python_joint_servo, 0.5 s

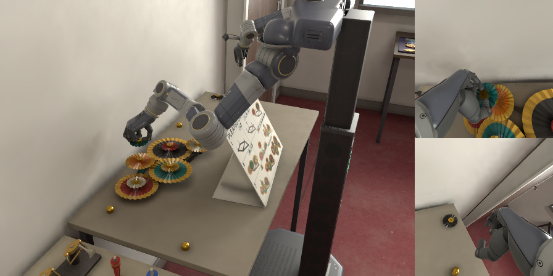R joints 81 91 -111 101 47 -66 94, 441 -479 1001, 0 1 -100, 54 -84 -1, 19, tips 17 23 106, 17 71 108, 6 44 74, -10 40 66, -22 39 60. L joints 51 55 -88 86 20 -77 73, 563 274 933, 0 0 -100, -84 -55 0, 11, tips 18 -28 107, 18 -64 108, 6 -45 63, -10 -43 56, -22 -42 51. Torso joints 685. Base. Camera -201 1402 1735, 34 -79 -50, -92 -40 0
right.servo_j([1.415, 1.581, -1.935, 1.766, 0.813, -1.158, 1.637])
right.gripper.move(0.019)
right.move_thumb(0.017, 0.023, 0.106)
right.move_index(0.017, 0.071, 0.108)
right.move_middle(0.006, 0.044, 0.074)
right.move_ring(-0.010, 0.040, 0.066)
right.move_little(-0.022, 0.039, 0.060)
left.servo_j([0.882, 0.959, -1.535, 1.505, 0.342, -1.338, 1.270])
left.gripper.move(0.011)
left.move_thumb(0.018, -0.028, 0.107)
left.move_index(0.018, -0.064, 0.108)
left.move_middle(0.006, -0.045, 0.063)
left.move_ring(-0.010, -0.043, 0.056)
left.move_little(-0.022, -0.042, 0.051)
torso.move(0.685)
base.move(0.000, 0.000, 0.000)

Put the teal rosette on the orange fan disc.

right.servo_j([1.415, 1.581, -1.935, 1.767, 0.813, -1.159, 1.638])
right.gripper.move(0.020)
right.move_index(0.016, 0.071, 0.108)
right.move_ring(-0.010, 0.041, 0.065)
right.move_little(-0.021, 0.039, 0.059)
left.servo_j([0.896, 0.939, -1.549, 1.487, 0.324, -1.307, 1.268])
left.gripper.move(0.000)
left.move_thumb(0.017, -0.031, 0.105)
left.move_index(0.019, -0.056, 0.105)
left.move_ring(-0.011, -0.042, 0.056)
left.move_little(-0.021, -0.042, 0.050)
